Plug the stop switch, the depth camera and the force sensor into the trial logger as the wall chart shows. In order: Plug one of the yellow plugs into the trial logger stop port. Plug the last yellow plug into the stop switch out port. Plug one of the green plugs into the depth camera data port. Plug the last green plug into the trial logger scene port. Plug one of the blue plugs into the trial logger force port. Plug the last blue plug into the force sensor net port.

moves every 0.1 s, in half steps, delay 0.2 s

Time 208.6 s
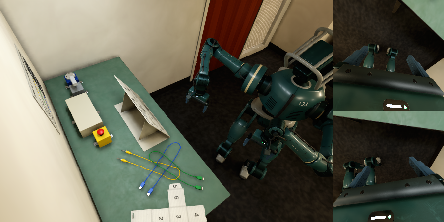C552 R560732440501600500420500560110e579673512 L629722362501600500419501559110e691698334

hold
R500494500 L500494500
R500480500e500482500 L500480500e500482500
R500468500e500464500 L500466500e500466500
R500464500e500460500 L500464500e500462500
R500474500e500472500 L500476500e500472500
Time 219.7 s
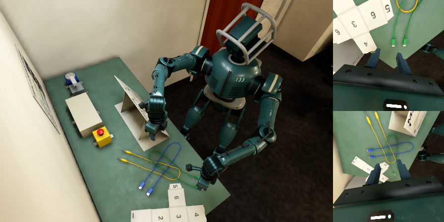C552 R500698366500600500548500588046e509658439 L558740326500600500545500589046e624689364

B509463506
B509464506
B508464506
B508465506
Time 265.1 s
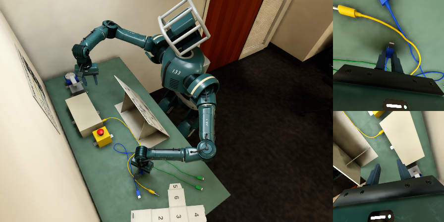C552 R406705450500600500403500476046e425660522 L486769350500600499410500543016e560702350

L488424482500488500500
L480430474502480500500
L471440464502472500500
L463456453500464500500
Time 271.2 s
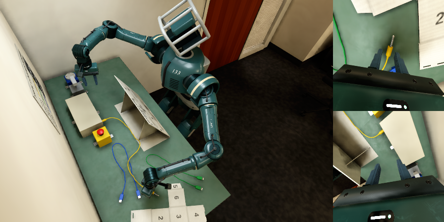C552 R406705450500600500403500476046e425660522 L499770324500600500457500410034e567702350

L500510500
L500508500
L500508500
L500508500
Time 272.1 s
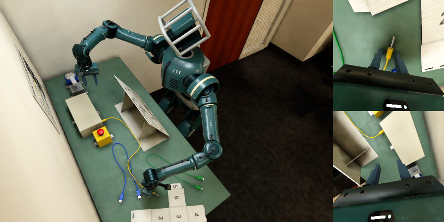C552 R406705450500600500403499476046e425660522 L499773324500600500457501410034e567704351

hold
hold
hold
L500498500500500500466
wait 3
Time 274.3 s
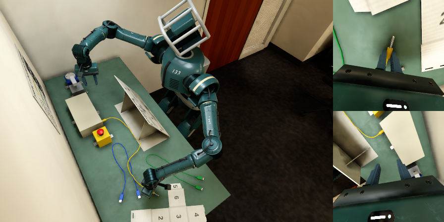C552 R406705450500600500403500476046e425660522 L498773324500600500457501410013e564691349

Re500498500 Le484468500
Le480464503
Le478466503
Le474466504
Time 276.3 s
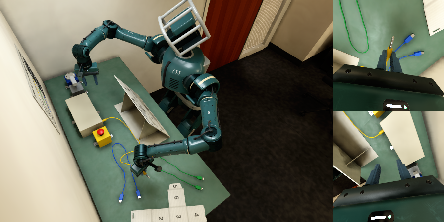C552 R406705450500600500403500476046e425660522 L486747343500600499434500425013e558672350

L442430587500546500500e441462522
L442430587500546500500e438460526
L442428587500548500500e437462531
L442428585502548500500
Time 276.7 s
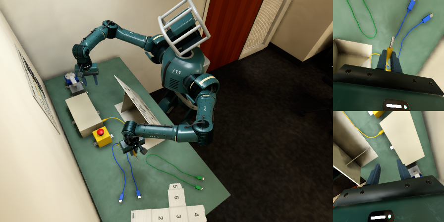C552 R406705450500600500403500476046e425660522 L475733360500600500415500447013e547665353

L444430585502546500500
L442430587500544500500
L442432587500542500500
L442438587500540500500e433472558
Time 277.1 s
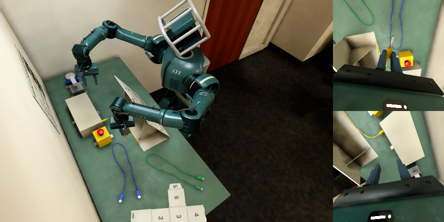C552 R406705450500600500403500476046e425660522 L461716381501600500401501484013e533658361

L441470590500536500500e432484561
L445512582500532502500e436502554
L462566556500524502500
L481604525500516502500
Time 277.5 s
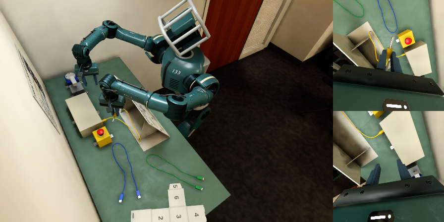C552 R406705450500600500403499476046e425660522 L448704400501600499401501514013e517652373

L495624507
L500626500
L502620498500500500500e486552493
L500612500e489548496
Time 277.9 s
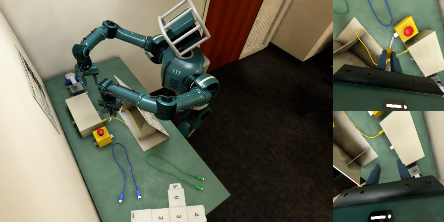C552 R406705450500600500403500476046e425660522 L443720408500600499404501527013e510662376

L500598500e486546501
L500580500
L500558500
L500540500
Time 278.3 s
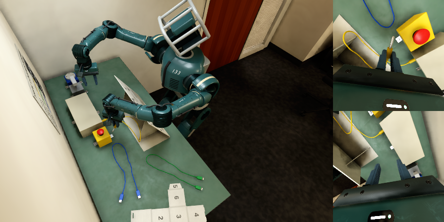C552 R406705450500600500403499476046e425660522 L443745408501600500404501528013e507673375

L500520500
L502506500
hold
hold
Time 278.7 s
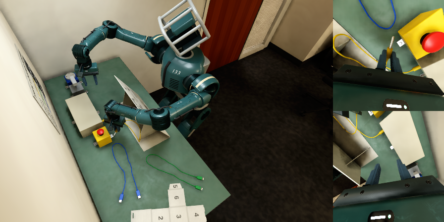C552 R406705450500600500403500476046e425660522 L443757408500600499404501527013e506678375

hold
L500502502500510500500
L500504502500520500500
L501506504500528500500
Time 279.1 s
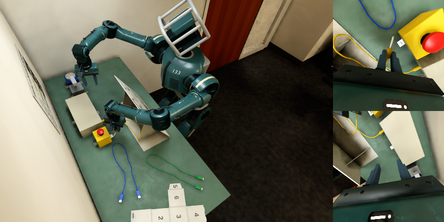C552 R406705450500600500403500476046e425660522 L443757408500600499404500528013e506678375

L501506506500534500500
L501508506500536500500
L501508506500536500500e498500502
L501508506500536500500
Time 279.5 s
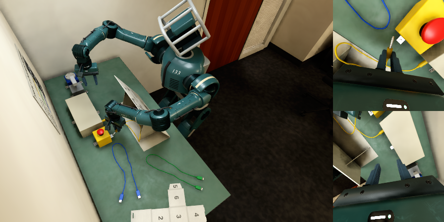C552 R406705450500600500403500476046e425660522 L443758409500600500411500546013e506679375

L501506506500536500500
L503506505502534500500
L501506506502532500500
L499510506500526502500
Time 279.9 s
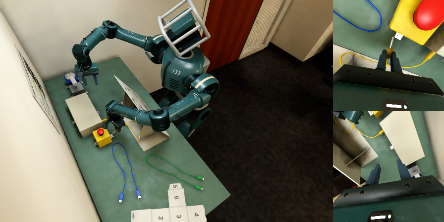C552 R406705450500600500403500476046e425660522 L443760410500600500429500571013e505680376

L496512509500520502500
L492516512500512500500
L488516511
L489510507
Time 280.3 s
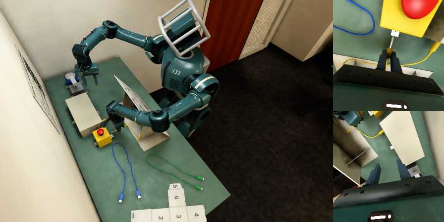C552 R406705450500600500403500476046e425660522 L443762411500600501442499582013e505682376

L491504498
hold
L498500500
hold
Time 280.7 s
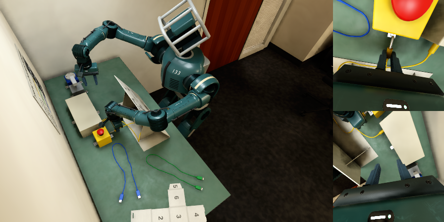C552 R406705450500600500403500476046e425660522 L441764412500600500444500583013e503684378

L500500500
hold
L497500497500502500500
L495502495
L493502495
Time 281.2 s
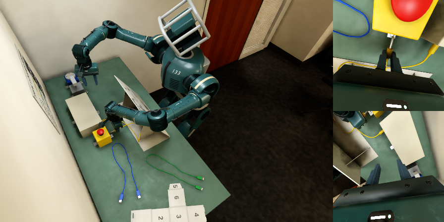C552 R406705450500600500403500476046e425660522 L441764412500600500444500583013e503685378

L493500495498500500500
L490498494
L490500492
L490500494
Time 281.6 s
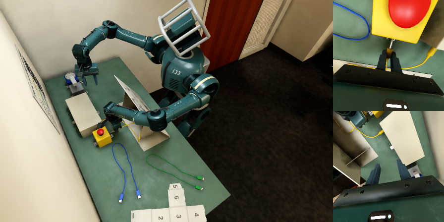C552 R406705450500600500403500476046e425660522 L439764411500600500445500583013e502685379

L490498494
L490500494
L490500494e495498505
L490498494e495496505
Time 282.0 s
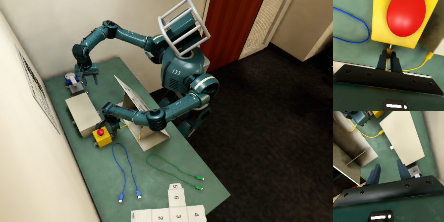C552 R406705450500600500403500476046e425660522 L438764410500600500444500583013e502686380

L490500494e497498503
L490500494e497500503
L490498494
L490498494
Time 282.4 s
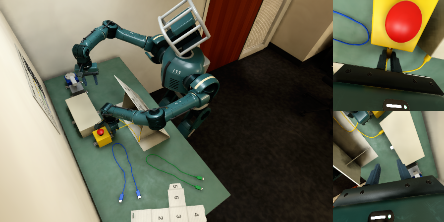C552 R406705450500600500403499476046e425660522 L436764409500600500444500583013e501686381

L488500494
L488500492
L486500491
L485500489
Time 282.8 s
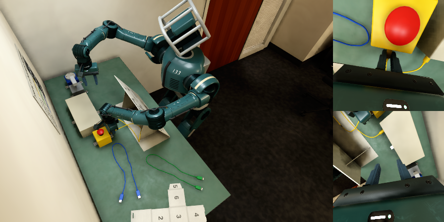C552 R407705450499600500403499476046e425660522 L435764409501600500444501583013e500686381

L486500491
L486500491
L486500491
L486500491
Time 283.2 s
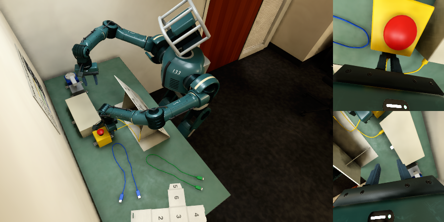C552 R407705450499600500403499476046e425660522 L434764408501600500444500583013e500687382

L486500491
L483500489
L481500488
L498502498500500502500
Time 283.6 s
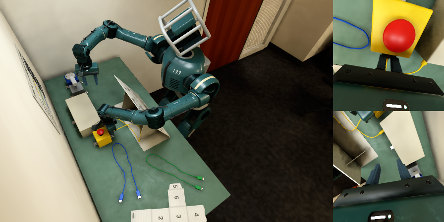C552 R407705450499600500403499476046e425660522 L433764407502600500444501583013e499687383

hold
hold
hold
hold
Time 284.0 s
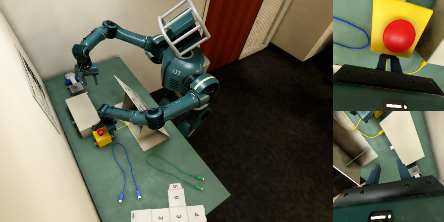C552 R406705450500600500403500476046e425660522 L433764407502600501444500583013e500687382

hold
L500500500498502502500
L500500502
hold
hold
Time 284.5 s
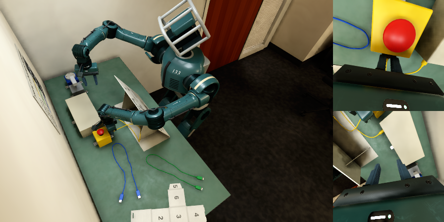C552 R406705450500600500403500476046e425660522 L433764407501600500445500583013e500687382

L500498502500500502500
hold
hold
L502498502500500500518
hold
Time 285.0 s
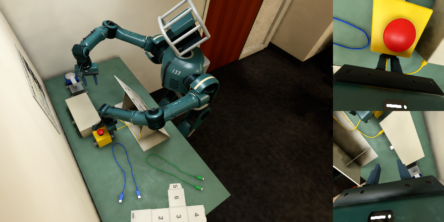C552 R406705450500600500403500476046e425660522 L433765407500600500444500583013e500687382

hold
hold
R500500500500498500500 L500498500
R510494506500490500500 L500482500500504500500
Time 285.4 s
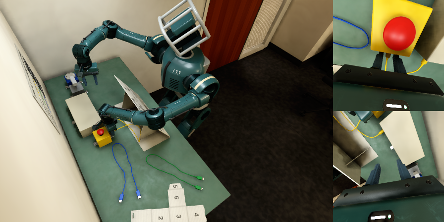C552 R406705450500600500403499476046e425660522 L433764407500600500444500583031e500687382

R517488512498478498500 L500462500500510500500
R524484517496464499500 L503452503500528500500
R529482518496454499500 L507452505498544500505
R531480520495448497500 L510456506498554500500e508472492
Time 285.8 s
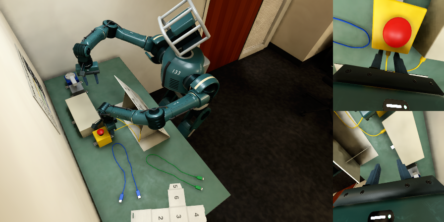C552 R408704450500600500404500471046e425660524 L433762407500600500446500584031e501685381

R529480520495446497500 L510458506500558500500e505472495
R529482520495444497500 L510462506500560500500
R529482520497444495500 L510464506500560500500
R529484518499448494500e504500516 L510466506500558498500
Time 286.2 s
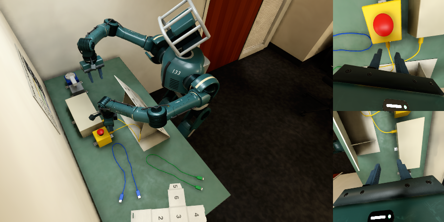C552 R415700455503600496423499436046e426661530 L435750409500600500483500598036e502679379

R529482518497450495500e503498514 L508466508500558498500
R527482518497456497500e503498512 L510468506500558500500
R524486517499464496500 L510468506500560500500
R520490514501474496500 L510470506500558500500
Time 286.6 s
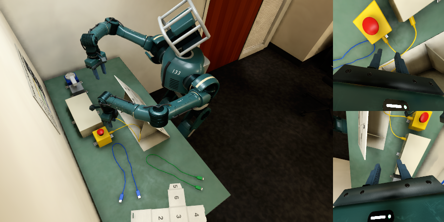C552 R421696459508600495455500411046e426661533 L437743410500600500527500596036e504676378

R515492511500482498500 L508470506500558500504e507484496
R510494506500490500500 L510470506500560500500
L510470506498560500500
L507472505498558500500
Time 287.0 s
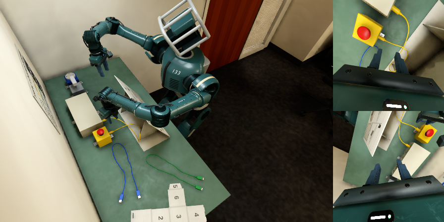C552 R425693462511599497475500403046e426661535 L439736411500600500566500575040e505673377

L507472505500558500500
L510472506500560498500e506486499
L510472506500558500500
L508472506500558500500
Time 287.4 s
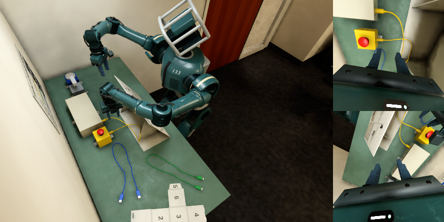C552 R426693462511599497477500403046e427661535 L441729413500600500592500539040e506671376

L507472505500560500500
L508472506500560500500
L510470506500558500505e502484502
L510470506500558500500
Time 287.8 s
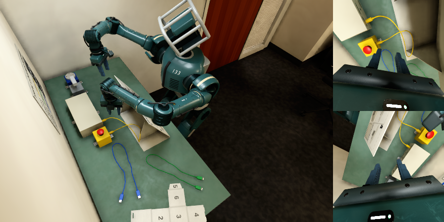C552 R426693462511599497476500403046e427661535 L443723414500600500600500495040e507669375

L510472506498560500500
L508472506498560500497
L508470506500558500500
L510468506500558500500
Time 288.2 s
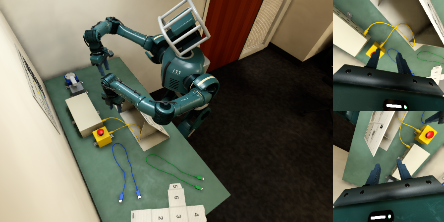C552 R426693462511599497476500403046e427661535 L445717415500600500588500452045e508667375

L510468506500560500500e504486501
L510468508500560500500
L510466508500558498503
L510466508500558498500
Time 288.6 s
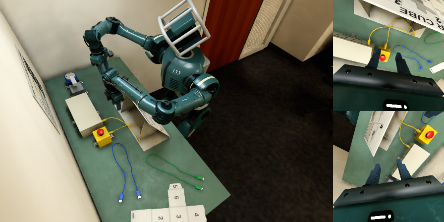C552 R426693462511599497476500403046e427661535 L447710417499600500559500419042e509665375

L510464508500560500500
L510462508500558500500e505484503
L512464508500552500500
L510468506500544500500
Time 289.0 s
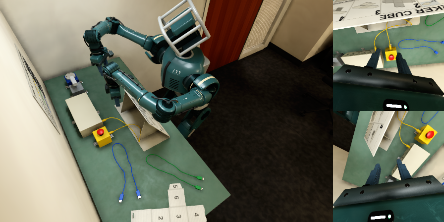C552 R426693462511599497476500403046e427661535 L449702418500600500518500402045e509663376

L510472506500538500500
L507476505500528500504
L505482503500520500500
L502490502500510500500
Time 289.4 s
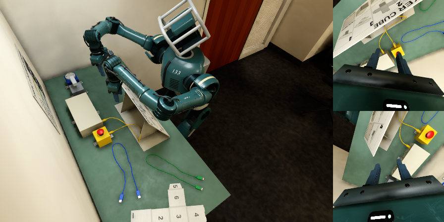C552 R426693462511599497476500403046e427661535 L451695420500600500483500401045e509660377

L500498502500502500497
hold
hold
hold
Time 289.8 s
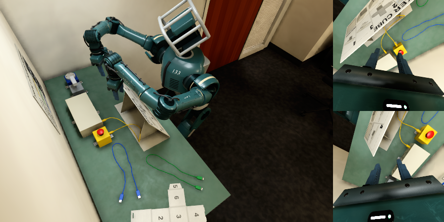C552 R426693462511599497476500403046e427661535 L452693420500600500474500403046e509660377

hold
B500501500
B499503500
B498506500
B497509500
B497512500
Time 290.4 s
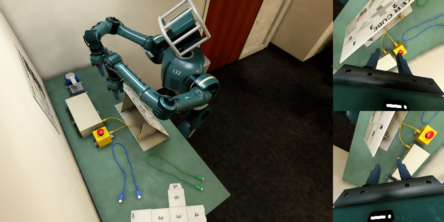C552 R426693462511599497476500403046e427661535 L453693420500600500474500403046e510660377

B496516500
R500500498 B495519499
B494521499
B494524499
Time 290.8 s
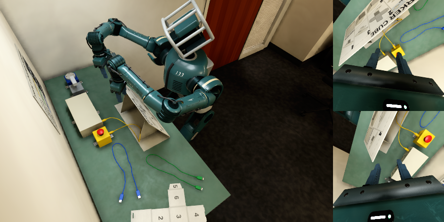C552 R431693458511599497476500403046e431661531 L457693416500600500474500403046e514660373

B493527500
B492529500
B491530500
B491532499
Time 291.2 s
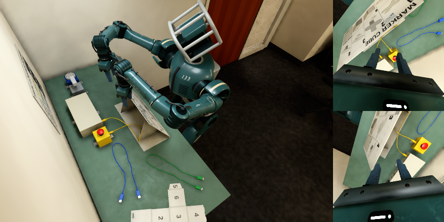C552 R439693451511599497476500403046e439661525 L466693409500600500474500403046e522660367

B491534499
B491536499
B490537499
B490538499
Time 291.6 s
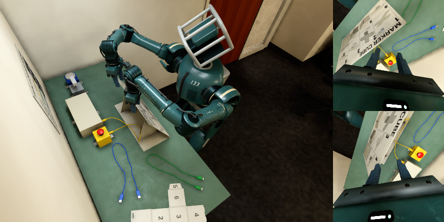C552 R451693441511599497476500403046e450661516 L477693399500600500474500403046e532660357

B489539499
B489539499
B489539499
B490540499
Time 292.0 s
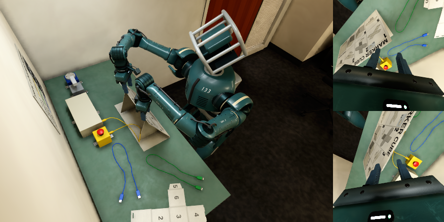C552 R464693430511599497476500403046e464661505 L490693388500600500474500404046e545660346

B490539499
B490538500
L500500500 B490537500
B490536499
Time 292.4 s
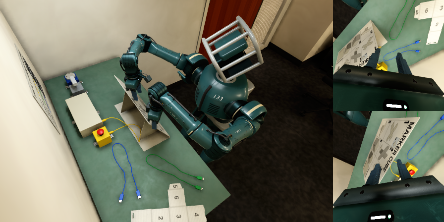C552 R477693419511599497475500403046e477661493 L503693377500600500473500404046e558660335

B490535499
B491534499
B492532499
B492529499
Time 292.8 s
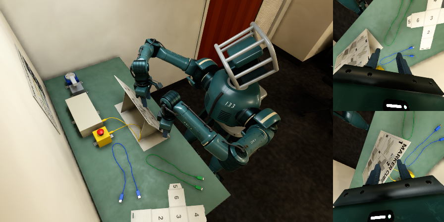C552 R488693410511599497475500403046e490661483 L514693368500600500473500404046e571660324

B493527500
B493525500
B494522500
B495519499
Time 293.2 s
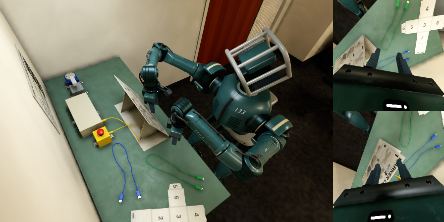C552 R499693400511599497475500403046e500661474 L525693358500600500473500404046e581660315

B496517499
B496514500
B497511500
B498507500
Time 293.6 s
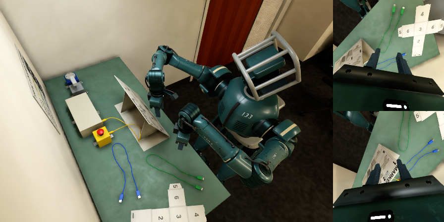C552 R506693395511599497475500403046e507661468 L531693353500600500473500404046e587660309

B499504500
hold
hold
hold
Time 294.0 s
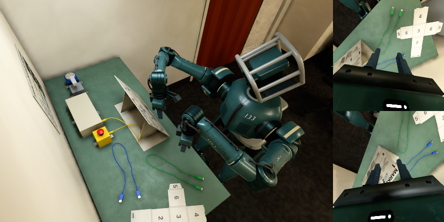C552 R508693393511599497475500403046e510661466 L533693351500600500473500404046e590660307

R512516489 L522502499
R527532475 L549504497
R544550461 L575506495e542498460
R554564451 L593508495e563482453
